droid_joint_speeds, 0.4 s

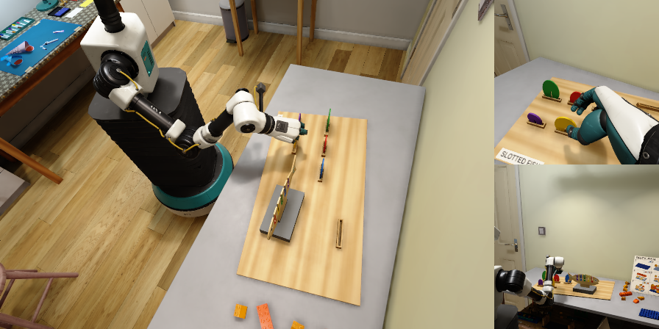R joints 49 18 96 31 -87 31, 659 -266 130, 17 48 -86, 97 -25 6, 28, tips 15 25 124, 23 67 126, 6 68 125, -10 40 66, -21 39 60. Torso joints 219. Base. Camera 641 -863 864, -15 52 -84, 99 7 -14

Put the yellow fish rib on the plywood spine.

[-0.10, -0.16, -0.05, -0.21, 0.15, 0.00, 0.86, 0.001, 0.012, 0.000, 0.000, -0.019, 0.000, 0.000, -0.016, 0.000, 0.000, 0.000, 0.000, 0.000, 0.000, 0.000, 0.000, 0.000, 0.000, 0.000]
